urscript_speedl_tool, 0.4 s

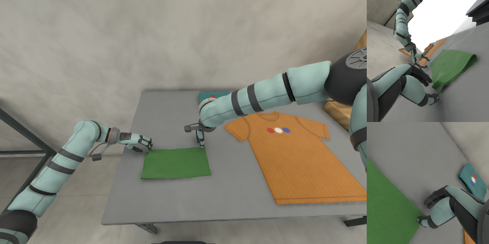R 73 482 335, 3 93 -37, -8 37 93, 30, tips 13 18 104, 17 61 105, 3 60 105. L -158 483 306, 40 91 5, -91 40 -11, 29, tips 13 -18 104, 18 -60 105, 4 -61 106. Base. Head 0 35. Camera 508, 0 72 69, 100 0 0

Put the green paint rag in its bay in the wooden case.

speedl(in_tool([0.007, -0.020, -0.043, -0.15, -0.06, -0.14]), a=5) # right
rq_move(161) # right
set_thumb([0.000, 0.000, 0.000]) # right
set_index([0.000, 0.000, 0.000]) # right
set_middle([0.000, 0.000, 0.000]) # right
speedl(in_tool([-0.001, -0.016, -0.041, -0.16, 0.02, 0.03]), a=5) # left
rq_move(163) # left
set_thumb([0.000, 0.000, 0.000]) # left
set_index([0.000, 0.000, 0.000]) # left
set_middle([0.000, 0.000, 0.000]) # left
set_base([0.000, 0.000, 0.000])
set_head([0.00, 0.00])
